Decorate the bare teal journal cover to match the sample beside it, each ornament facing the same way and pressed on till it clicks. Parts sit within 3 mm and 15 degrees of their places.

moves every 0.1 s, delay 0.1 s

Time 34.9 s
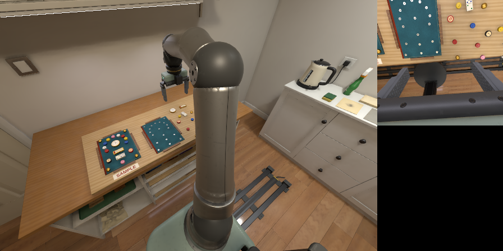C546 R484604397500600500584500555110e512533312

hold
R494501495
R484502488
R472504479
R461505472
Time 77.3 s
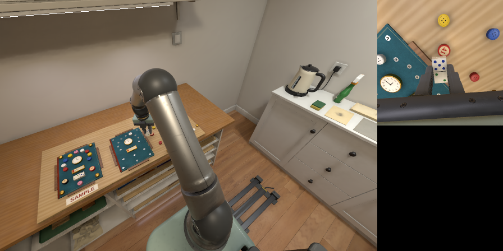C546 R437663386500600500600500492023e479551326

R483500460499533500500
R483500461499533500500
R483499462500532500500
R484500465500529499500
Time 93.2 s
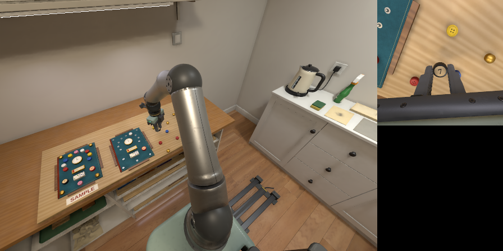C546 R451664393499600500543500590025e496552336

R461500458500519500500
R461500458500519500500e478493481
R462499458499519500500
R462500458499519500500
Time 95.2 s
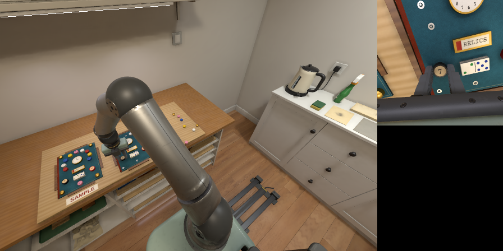C546 R409672349500600500591500541025e466550315

R501508500
R500502500
R500497500
R501496500
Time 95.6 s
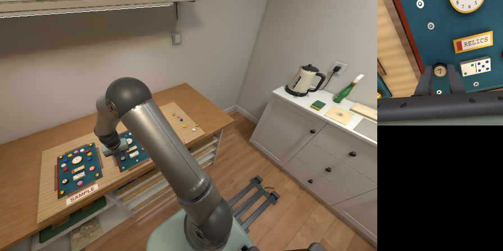C546 R409672348500600500591500541025e465551315

R500496500
R500498501
hold
hold
R500502500
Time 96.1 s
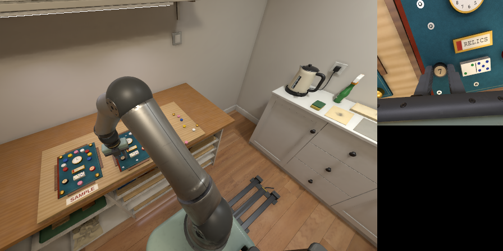C546 R410671349500600500591500541025e466550315

R500504500501500500510
R500504500500500500506
R500501500500500500500
hold
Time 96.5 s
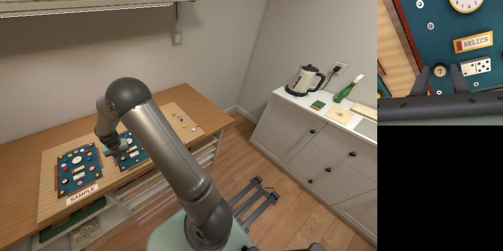C546 R410672349500600500591500541030e465551315

R500498500
R500488500
R501477501
R507478508
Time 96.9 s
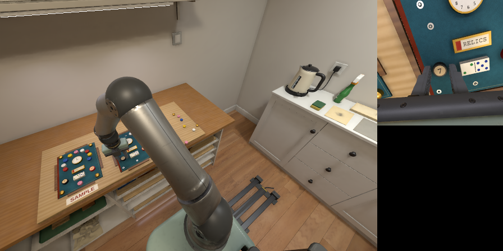C546 R410670349500600500591500541031e466550314

R515486518
R524491530
R530493537
R534496542
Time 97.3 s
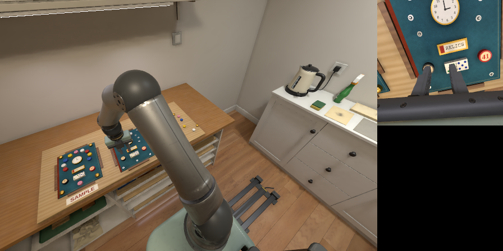C546 R416663357500600500591500541031e472546315

R536499544
R537500545
R537500545500501500500
R537500545
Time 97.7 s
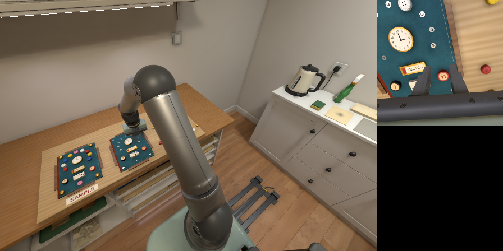C546 R432662376500600500591500541031e480547323

R537500546
R537501546e519512523
R537500545e520514523
R536500545
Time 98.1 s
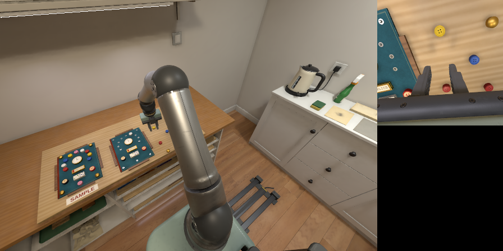C546 R449662396500600500592500540031e488552333

R536500544
R537500545
R537500545
R535501543500501500500
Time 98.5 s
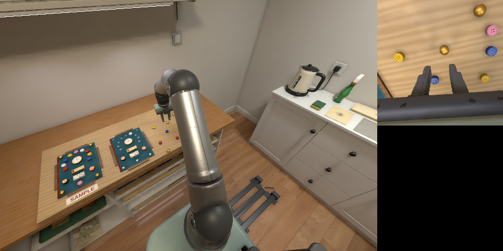C546 R463661413500600500591500540031e496560343

R532501540
R525503532
R518506522
R510508511
